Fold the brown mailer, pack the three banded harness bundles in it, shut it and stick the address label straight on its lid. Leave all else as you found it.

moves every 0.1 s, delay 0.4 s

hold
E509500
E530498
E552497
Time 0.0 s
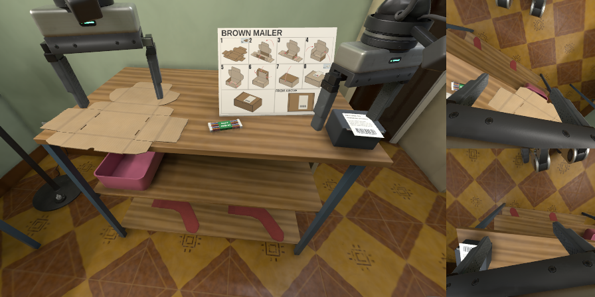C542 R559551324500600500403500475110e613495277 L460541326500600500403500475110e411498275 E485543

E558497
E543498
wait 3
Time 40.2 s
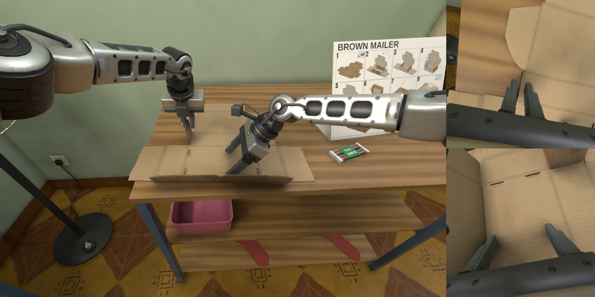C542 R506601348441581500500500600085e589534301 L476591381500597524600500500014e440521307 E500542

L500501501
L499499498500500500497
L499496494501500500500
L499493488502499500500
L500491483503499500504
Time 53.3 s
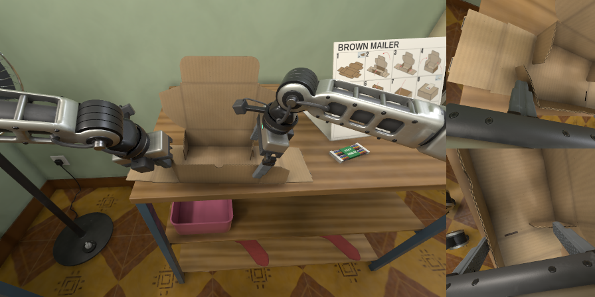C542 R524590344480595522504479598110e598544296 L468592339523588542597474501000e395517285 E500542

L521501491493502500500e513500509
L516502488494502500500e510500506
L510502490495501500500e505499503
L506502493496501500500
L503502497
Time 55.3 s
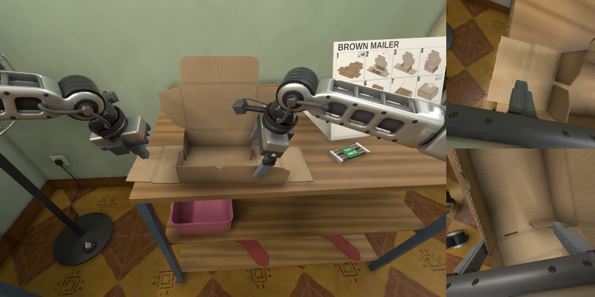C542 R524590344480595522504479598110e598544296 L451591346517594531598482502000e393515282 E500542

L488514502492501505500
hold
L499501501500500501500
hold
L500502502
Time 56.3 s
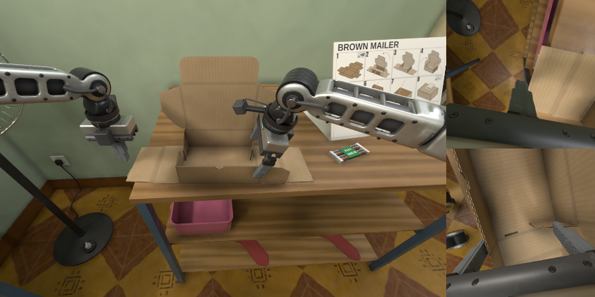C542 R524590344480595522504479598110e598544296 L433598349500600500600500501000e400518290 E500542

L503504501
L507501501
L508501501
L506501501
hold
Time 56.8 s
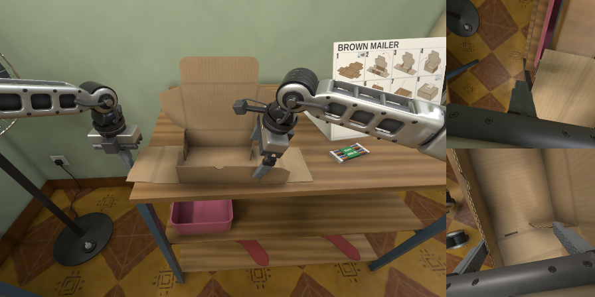C542 R525590344480596522504479598110e598544296 L434605350500600500600500500000e401523292 E500542

hold
L503501501500500492500
L504500501500500485500
L504498501500500482500
L504496501500500482500
L504493501500500482500
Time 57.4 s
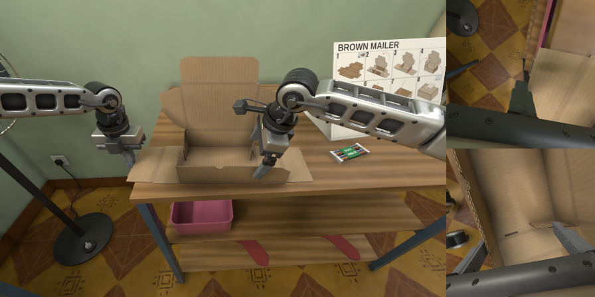C542 R525590344480596522504479598110e598544296 L436605350500600500600500500000e402523292 E500542

L504492502500500482500
L504491502500500484500
L504489502500500486500
L504488501500500487500
L503488501500500487500
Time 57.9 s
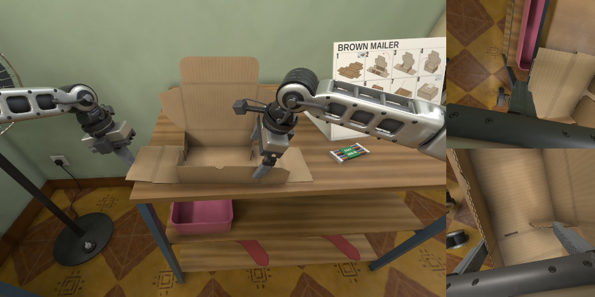C542 R525590344480596522504479598110e598544296 L437603350530595500595470500000e394529286 E500542

L503488501500500488500
L505488502500500488500
L508486502501499489500
L511484501503497491500
L517481501505494493500
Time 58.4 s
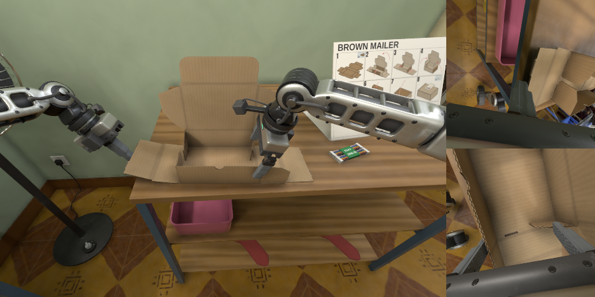C542 R524590344480595522504479598110e598544296 L438597350555584500584445500000e391533282 E500542

L521480502507492494500
L523482503510491496500
L523485503511489497514
L525491504511488498500
Re497505501 L526497504511488499522e496492494
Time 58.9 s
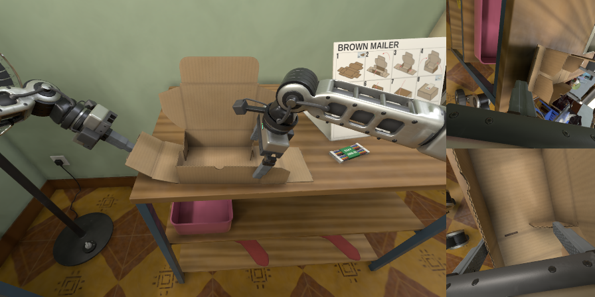C542 R525590344480596522504479598110e598544296 L442589350568573505573432500000e387534278 E500542

L528501504511488501500
L529503504511489503522
L527504504508492504500
L522504503505495505500
L519505502504496506511e512494515
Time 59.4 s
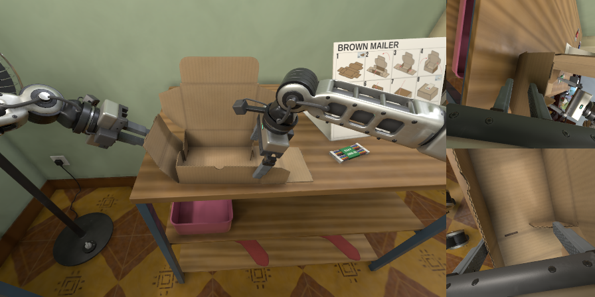C542 R525590344480596522504479598110e598544296 L457581351568564536569427500035e383531271 E500542

L520508503503497510500e512506517
L523509505503497514500e519504524
L521511507502498517500
L515515507500500518494
L506517507498500519500
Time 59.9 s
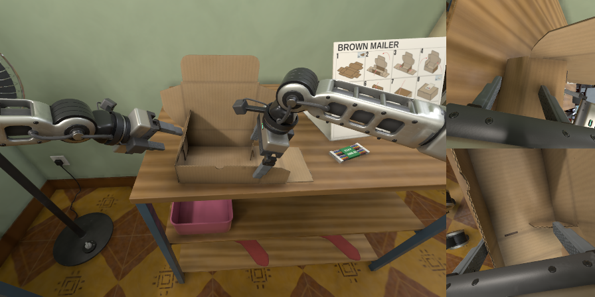C542 R525590344480596522504479598110e598544296 L469582352556563554575433500067e388522278 E500542

L499517507498500519494
L496516507497500519500
L495514507497500519491e527489516
R501514496495500499500 L495514507497500519500
R500510498498499500500 L495515506498499518490
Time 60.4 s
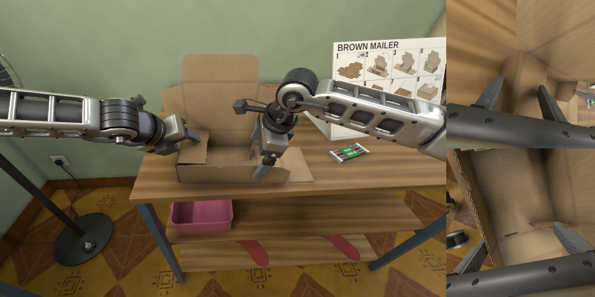C542 R525590344480595522505479598110e598544296 L478587354537573557589455499061e400521291 E500542

R499505499499499500500 L496516504498499514500
R499501500 L496515503499499509492
R499499500 L496511501499500505500
L495507500499500503492
L495506501
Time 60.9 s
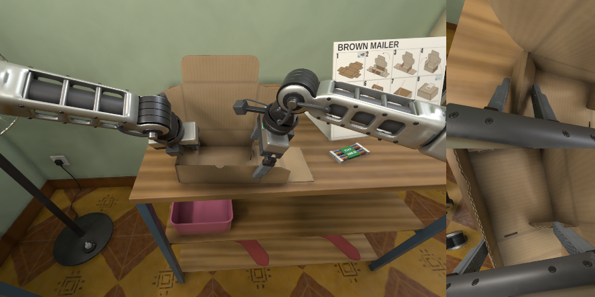C542 R525590344480595524504477597110e598544295 L477594356508584554600491499038e414517299 E500542

L494505501501500500490
L494504501501500500490
L497503501501500500491
L498502501501500500492
L499502501502501500493
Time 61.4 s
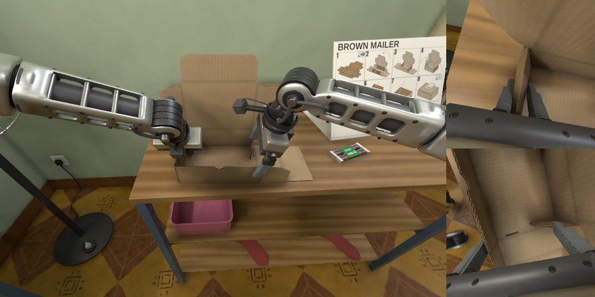C542 R524590344480595522504478597110e597544295 L476597357500585552600500500023e418517300 E500542

L499502501502501500494
L500502501501500500494
L500502501501500500494
L500502501501500500495
hold
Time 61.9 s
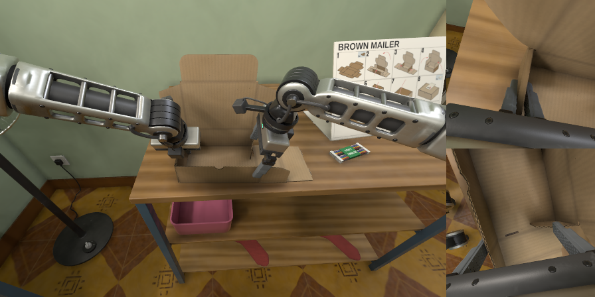C542 R524590344480595522504478598110e598544295 L475597357500585552600500501013e417517300 E500542

hold
hold
hold
hold
hold
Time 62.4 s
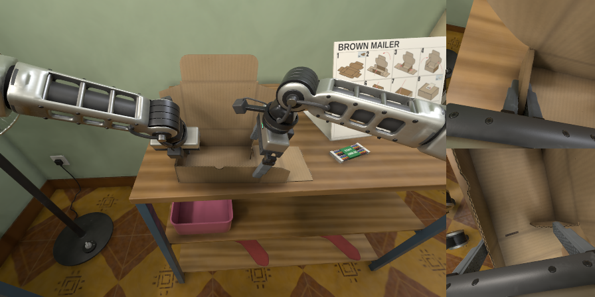C542 R524590344480595522504478598110e598544295 L474597357500585552600500500009e417517300 E500542

hold
hold
hold
R500501502 L501505501
R500501503 L502508501
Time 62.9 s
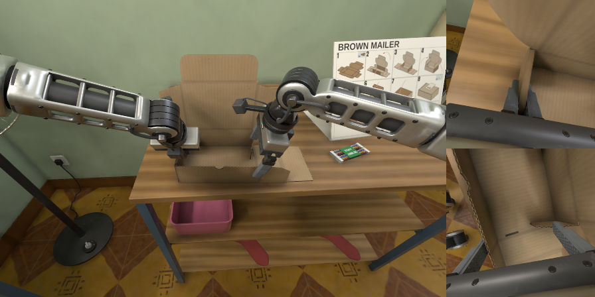C542 R524590344480595522504478598110e598544295 L474597357500585552600500500009e417517300 E500542

L502511502
L502514502
L502517502
L502519502e506508504
R500502502
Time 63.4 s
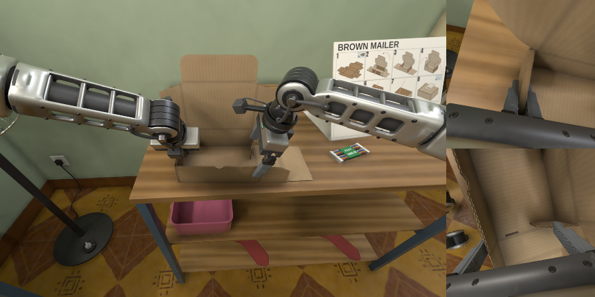C542 R524590344480595522504478598110e597544296 L474597357500585552600500501009e417518300 E500542

L502518502500500500510
L502518502500500500504
hold
hold
L500513504504499500500
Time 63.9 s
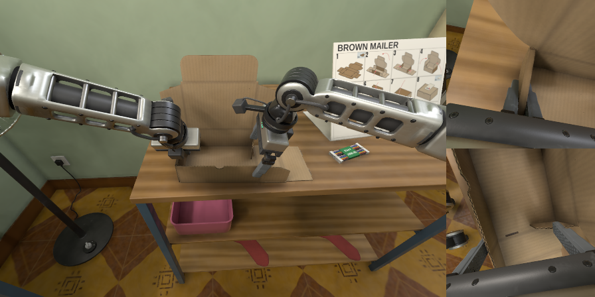C541 R524590345480595522504478598110e597544296 L474598357499585553600500501009e418518301 E500542

hold
L500513504504499501486
hold
hold
hold
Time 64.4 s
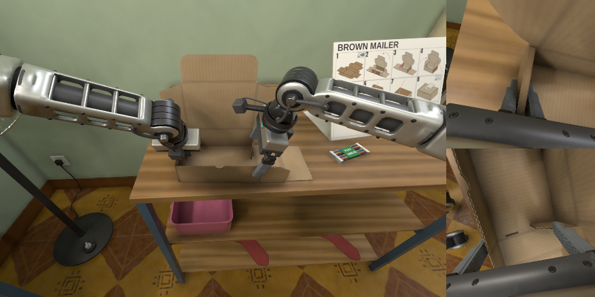C541 R524590344480595522504478598110e597544296 L475599357501587550600499499014e418518301 E500542

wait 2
R501498502498500500500 L501511503
R501495501496500499500 L501510504
R501493500495500499500 L501508504
R502491499496501500500 L501506504
R504482493497504500500
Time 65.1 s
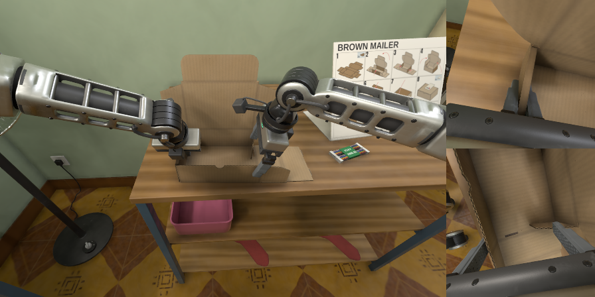C541 R524590344480595522504478597110e597544296 L475599357500587550600500500009e418518301 E500542

R505474487498508501500
R505481487499517505500
R506493490498525509490
R507499491497528510500
R508500491498528510475
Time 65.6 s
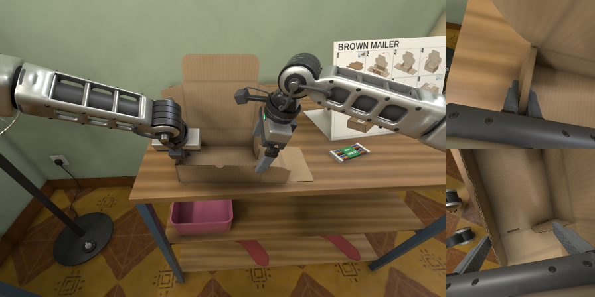C542 R526584342481597516507485599110e597541296 L475599357500587550600500499009e418518301 E500542

R508501490498528510500
R508500491497528510484
R509500491497528510500
R509501491498528511484
R509501491498528511500
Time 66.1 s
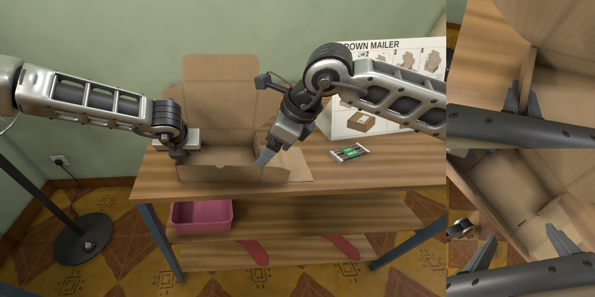C542 R529578337476595522545491589086e605541291 L475599357500587550600500499009e418518301 E500542

R509500491497528510483
R509500491497529510500e510500488
R508502491498528510484e508501489
R508508492498524508500e509503489
R507517494498519507489
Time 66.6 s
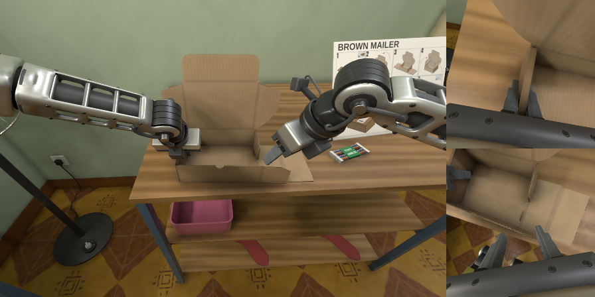C542 R534578330472590534587509548051e613543282 L475599357500587550600500499009e418518301 E500542

R505529499499510504500
R503535506499503501495
R502526517
R500511525
R495503528
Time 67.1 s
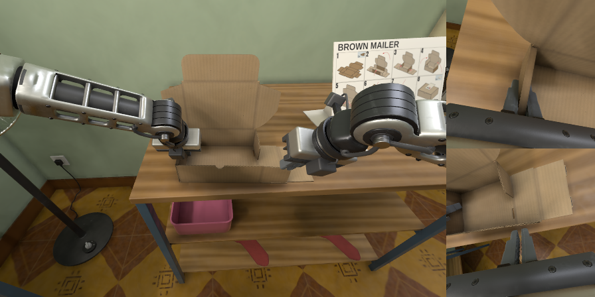C542 R538581325476587544597525503004e618545276 L475599357500587550600500499009e418518301 E500542

R489499528
R482499524499500498500
R476499519497499495500
R473500512495499493500
R473500506494499492500
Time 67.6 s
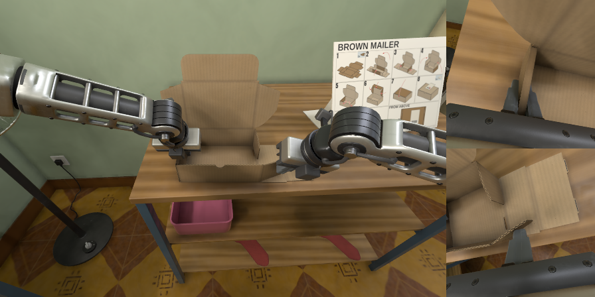C542 R538592335476587543596526500000e615550278 L475599357499587550600500500009e418518301 E500542

R474500499494499491500e467492525
R476501493494499491500
R481501489493499492500
R485501487493500493500
R490501489495500494500
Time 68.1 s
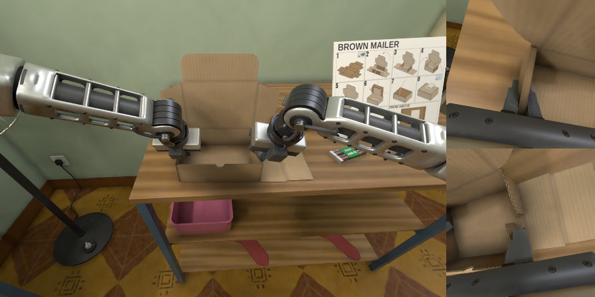C542 R526591343485592536599517500000e599550293 L475599357499587550600501501009e418518301 E500542

R494502493497500496500 L500506503
R497502496
R499501499
R504501502502500503500
R509500506505500507500
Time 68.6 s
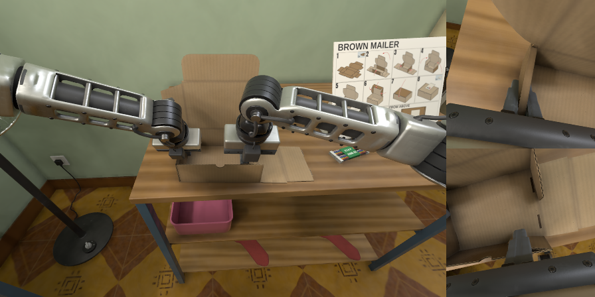C542 R516591337498597526600502500000e585547301 L475599357500587550600500499009e418518301 E500542

R515499511508501510500
R518499514510502513500
R522498514510501513500
R527498513509501512500
R539499510506501508500
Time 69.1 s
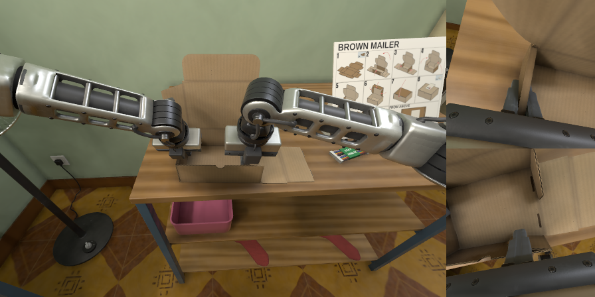C542 R517591337497596527600504500000e588548300 L475599357500587550600500499009e418518301 E500542

R551501508501500502500
R550502507494499496500
R542504507488498493500
R536504509485498492500
R534504509484498491500
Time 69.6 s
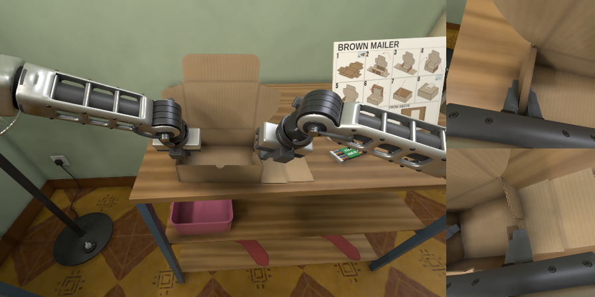C542 R532590344477587544597526500000e608551285 L475599357500587550600500499009e418518301 E500542

R533504508484497491500
R532505508484497491500
R528512506485498491500
R522518503488499491500
R512513502493500494500
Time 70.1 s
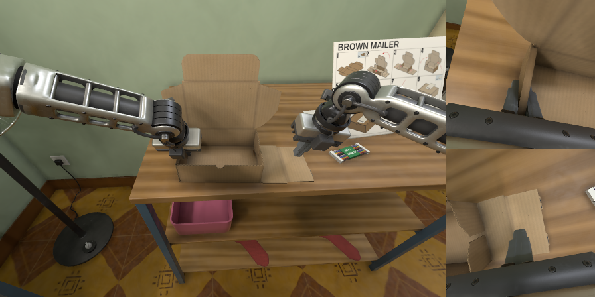C542 R554591347484595527599517499000e612546282 L475599357500587550600500499009e418518301 E500542

hold
hold
hold
R501506500
R501512499
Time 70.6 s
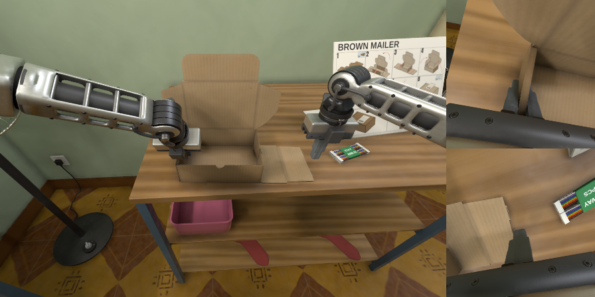C542 R569597350499600500600501500000e606545289 L475599357500587550600500499009e418518301 E500542

R501515499500501500500
R500513499
R498509499
R496503500
R493502501
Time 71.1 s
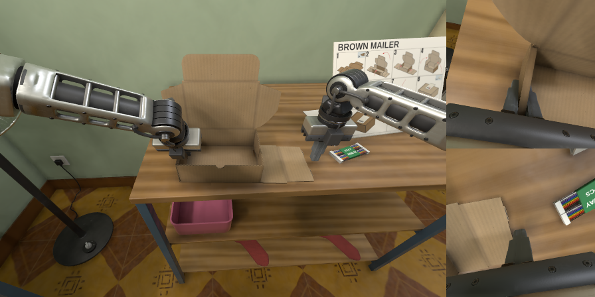C542 R569599350500600500600500500000e606546288 L475599357500587550600500499009e418518301 E500542

R491502501
hold
hold
hold
R497501501
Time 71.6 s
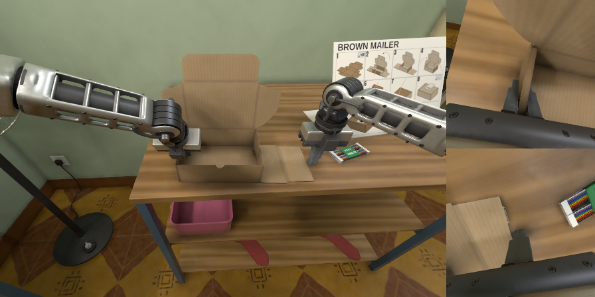C542 R568603349500600500600500499000e606547289 L475599357500587550600500499009e418518301 E500542

R496501501
R496501501500500501500
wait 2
R499502500
R501502500
R501503501
R500503501
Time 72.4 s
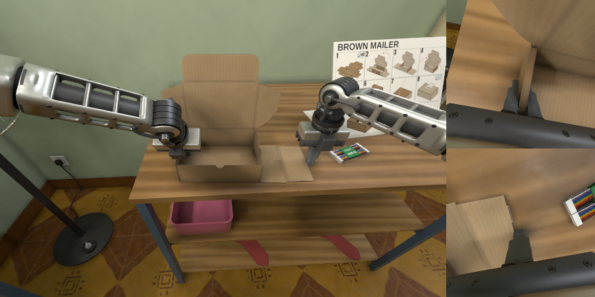C542 R566603349501600500600499499000e605547289 L475599357500587550600500500009e418518301 E500542

R498503501
R497503501
hold
hold
R496500501500500503500
R496497501500500507500
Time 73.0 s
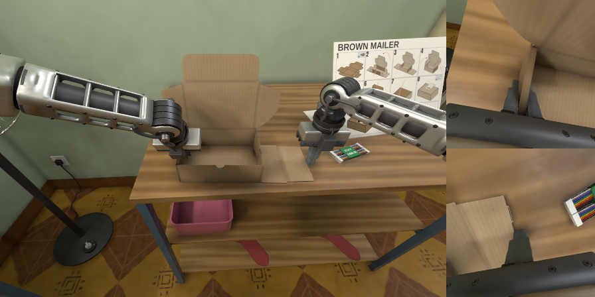C542 R567603349500600500600500499000e605548289 L475599357500587550600500500009e418518301 E500542

R496495500500500512500
R496494500500499516500
R496495500500499518500
R495494501500500518500
R495494501500500518500
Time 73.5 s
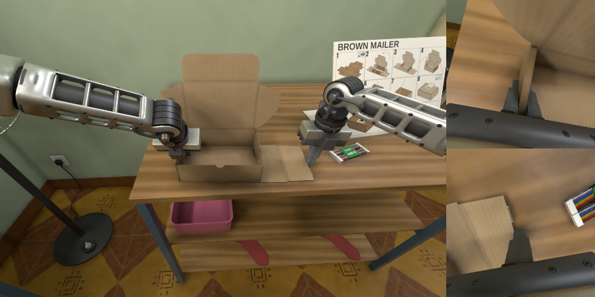C542 R566602349494600500600506498000e606548288 L475599357500587550600500500009e418518301 E500542

R495493501500500519500
R494492500500500519500
R493491500501499518500
R492491500501499517500
R491490500500500515500
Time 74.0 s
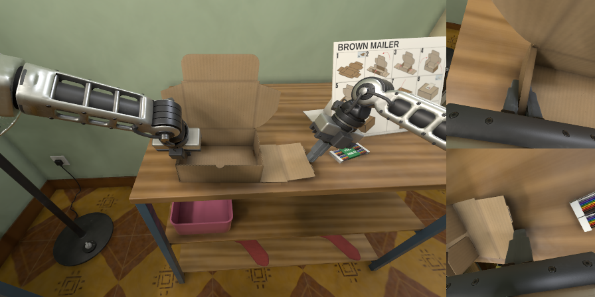C542 R566599349463593500593537499000e611550283 L475599357500587550600500500009e418518301 E500542

R488486500501501512500
R485484500503502510500
R481481501505505508500e508497491
R478480501507507506500
R476481502510509505500
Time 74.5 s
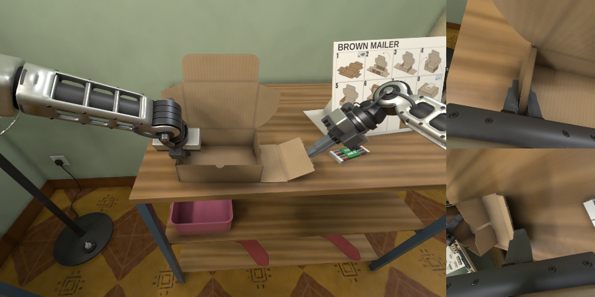C542 R563593349437578502578563499000e613553279 L475599357500587550600500499009e418518301 E500542

R476485503511511504514
R475490503511512503500
R474495503511513501535
R472500504512512499500
R469503503511511498521
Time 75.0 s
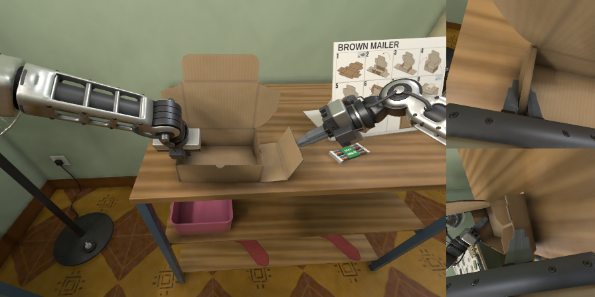C542 R552583350430568521570572499000e618552273 L475599357500587550600500500009e418518301 E500542

R468505503509509495500
R468506504508507491511
R471508505506505486500
R476509506503503484500
R484512506501501483500
